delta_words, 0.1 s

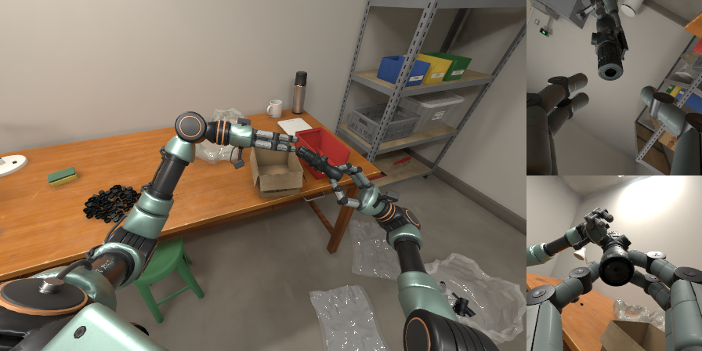R 197 367 428, -81 -52 26, 49 -37 79, 25, tips 0 -21 144, 12 22 146, -12 21 146. L 62 287 469, 98 20 5, -14 46 88, 55, tips 0 37 145, 12 -36 147, -12 -35 147. Head 25 40. Camera 1373, 0 65 76, 100 0 0

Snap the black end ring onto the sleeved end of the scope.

R left 14 down 5 near 11 tipaway 1 ccw 4 tipright 4 close 15t500532484i500469486m500472487 L left 14 down 15 near 24 tipnear 2 cw 6 tipleft 7 close 1t500500500i500500500m500500500
